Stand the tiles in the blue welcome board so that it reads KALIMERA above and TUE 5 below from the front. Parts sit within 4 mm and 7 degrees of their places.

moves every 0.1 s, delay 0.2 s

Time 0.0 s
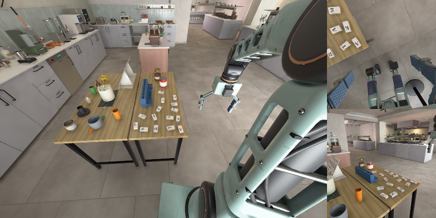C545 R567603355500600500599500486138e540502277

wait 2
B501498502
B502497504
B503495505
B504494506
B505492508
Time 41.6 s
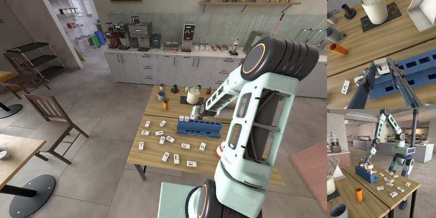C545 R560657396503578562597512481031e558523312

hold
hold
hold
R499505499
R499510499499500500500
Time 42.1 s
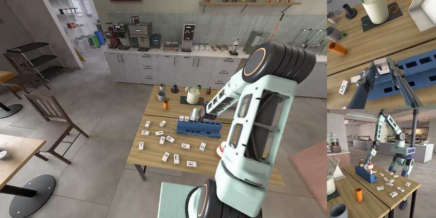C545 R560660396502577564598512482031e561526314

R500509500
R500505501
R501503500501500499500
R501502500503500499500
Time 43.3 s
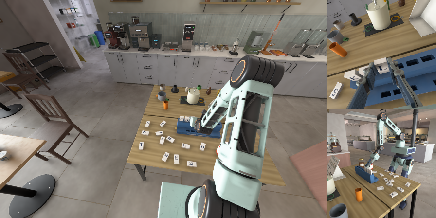C545 R559667393508562578599506485031e561537324

hold
R501500500499500500510
R500500500499500500505
hold
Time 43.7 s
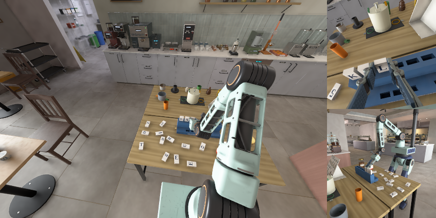C545 R559668392509558581599505485031e561541326

R499501500
R500500499
R500495497
R500488495
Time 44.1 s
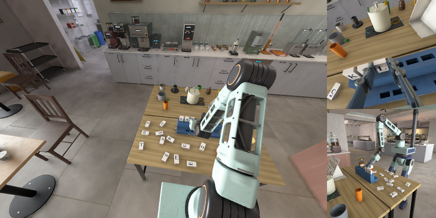C545 R559668392509559580599505485036e561540326

R500478492
R499471490500501501503
R494484493496504504500
R489504497491508508500
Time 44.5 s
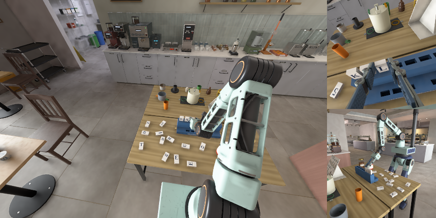C545 R559663390509559580599505485036e560535322

R486514499488510510500
R485513498488510511500
R484512497488510510500
R484511497488510510500
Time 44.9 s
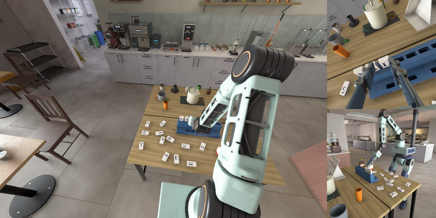C545 R555662388510568572596513474039e556528318

R482511497488510510500
R482510496488511510500
R481511496488510510500
R481512496489510510500
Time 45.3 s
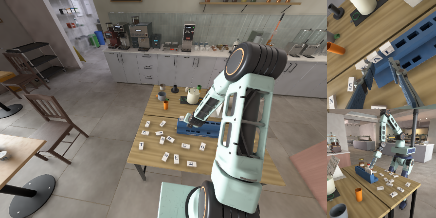C545 R547667387508581558588522457039e550527319

R480513496489510510500
R479513496489510510500
R478514496488510510500
R477515496488510511500
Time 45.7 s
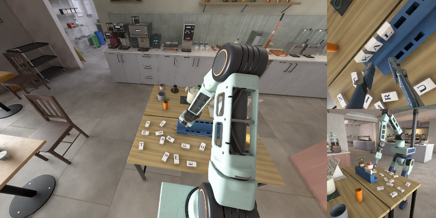C545 R539672385502591542576526440039e542528321

R477513496489510510500
R478512495489510510500
R476511496489510510500
R476511497488510510500
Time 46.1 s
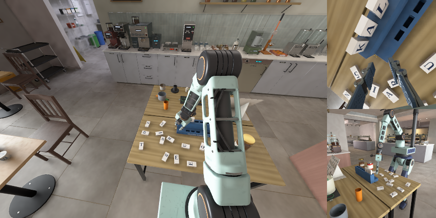C545 R529678383492596526561525425039e532532325

R475511497488511510500
R475509498489511510500
R474508499489510511500
R473507499489510511500
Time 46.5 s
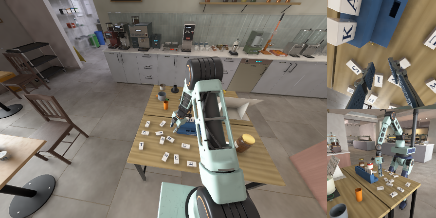C545 R518683382480597511544519412039e527539330

R474507499489510510500
R474505500489510510500
R478504500491508509500
R483503501493506507500
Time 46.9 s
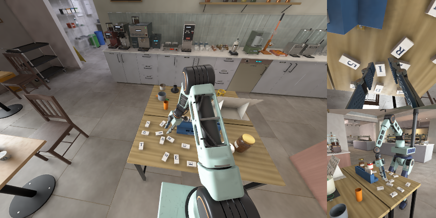C545 R506686382466594499527509404039e526547335

R489501501495505505500
R494501500497503503500
hold
R499500500
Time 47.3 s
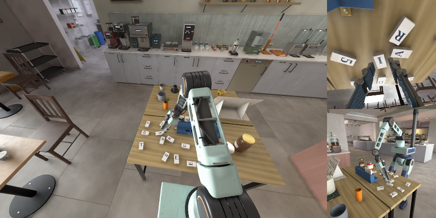C545 R498688382455589492517499401039e526553338

hold
hold
R500505502501500500500
R501511503502500500500
R501514502
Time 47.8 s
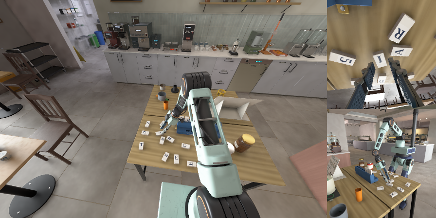C545 R498688382454588492516499401039e527554338

R501514501501501500500
R500513501
R500513500
R500509500
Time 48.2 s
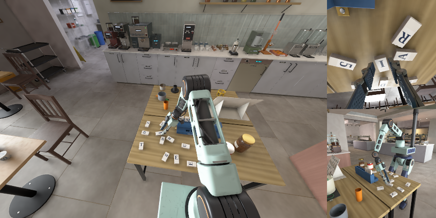C545 R498693383454589493516501401039e528557340

R500505500
hold
hold
R499500500500500500485
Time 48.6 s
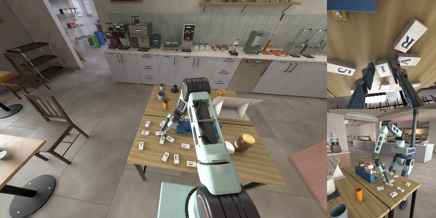C545 R498697383454589494515501401039e528561341

hold
hold
hold
hold
hold
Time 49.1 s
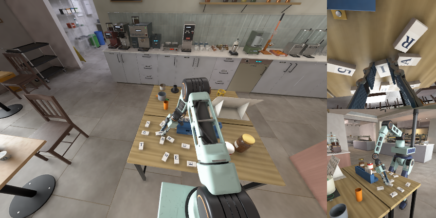C545 R498697383454589494515501401032e528561341

hold
R500500500500500500490
hold
hold
hold
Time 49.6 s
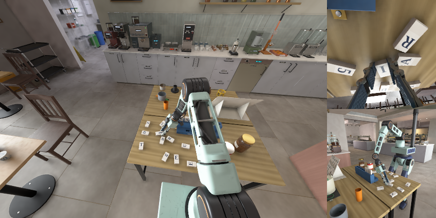C545 R498697383454589494515501401031e528561341

hold
R500490500
R502481500501499499500
R511479499502497496500
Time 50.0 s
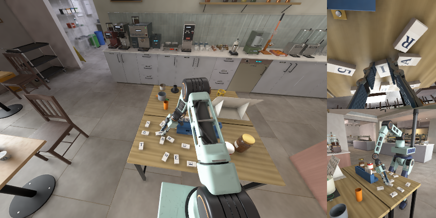C545 R498697383454589494515501401031e528561341

R520483499503495492500
R528483499505493488500
R533481499506491485500
R535481499506490485500
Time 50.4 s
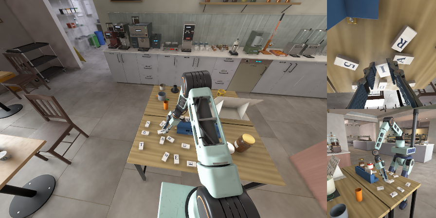C545 R504688382462592495521503402031e526552337

R534483499506490485500
R534484500505489486500
R534484501505489486500
R535485502506489486500
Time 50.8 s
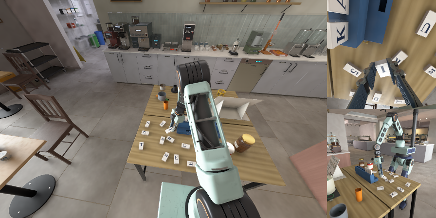C545 R519680382484599500536506407031e520542331

R534485502507488486500
R533484502507487487500
R532483503506487488500
R532482504506487489500
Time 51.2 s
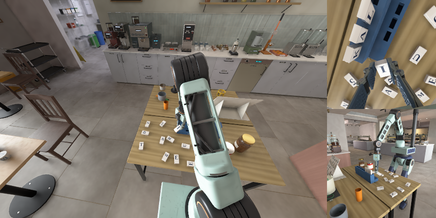C545 R534674382504600509553505415031e515535325

R531480505507487489500
R528480506508487490500
R526480507509486492500
R525479508509486493500
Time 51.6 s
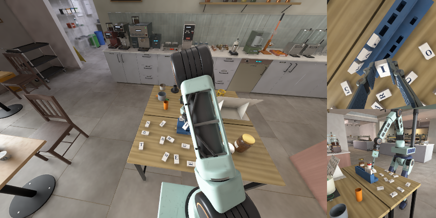C545 R548665384517596521570503428031e515529320

R524477508510486494500
R521479508511486495500
R520481509511486496500
R518486509512486497500
